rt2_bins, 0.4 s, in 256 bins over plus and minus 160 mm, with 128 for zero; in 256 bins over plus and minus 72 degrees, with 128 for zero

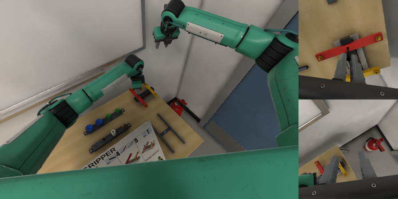R 755 -137 325, 42 7 -90, 17 -99 0, 40. L 639 12 108, 2 0 -100, 100 5 2, 9. Base. Camera 129 -8 742, 57 -6 -82, -10 -99 0

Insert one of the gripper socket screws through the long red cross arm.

0 128 128 128 128 128 128 163 128 128 121 128 128 128 255 128 128 128
